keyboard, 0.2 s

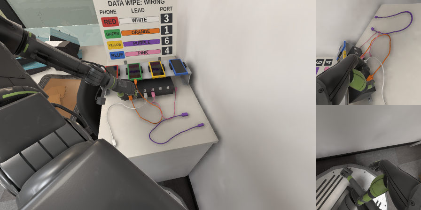R 191 1023 -190, -39 81 44, 71 57 -42, 96, tips 15 -12 123, 21 106 124, 4 106 125, -13 107 122, -28 104 102. L -147 489 454, -6 96 28, -98 -1 -18, 18, tips 15 -24 124, 15 -70 126, 6 -44 74, -10 -40 66, -21 -39 60. Base. Head 37 50. Camera 1434, 0 77 64, 100 0 0

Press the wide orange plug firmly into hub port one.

L> a2 f10 w13
